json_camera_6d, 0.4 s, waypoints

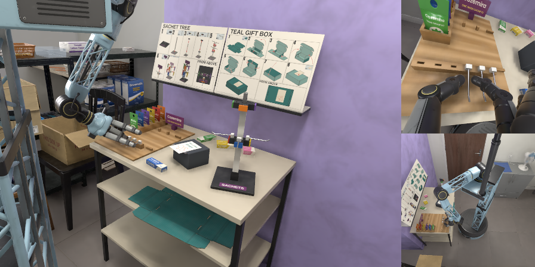R -365 23 1235, 56 47 69, 76 4 -65, 13, tips 0 -19 176, 30 124 157, 0 17 178, -30 124 157. Base. Camera 552, 7 -93 -37
{"arm": {"position": [-0.365, 0.023, 1.235], "rotation": [0.334, -0.882, 0.331, 0.760, 0.044, -0.649], "gripper": 0.013, "thumb": [0.000, -0.019, 0.176], "index": [0.030, 0.124, 0.157], "middle": [0.000, 0.017, 0.178], "ring": [-0.030, 0.124, 0.157]}, "base": [0.000, 0.000, 0.000]}

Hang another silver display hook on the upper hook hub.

{"arm": {"position": [-0.363, 0.024, 1.238], "rotation": [0.333, -0.887, 0.320, 0.760, 0.051, -0.648], "gripper": 0.009, "thumb": [0.000, -0.016, 0.176], "index": [0.030, 0.125, 0.156], "middle": [0.000, 0.014, 0.178], "ring": [-0.030, 0.124, 0.158]}, "base": [0.000, 0.000, 0.001]}
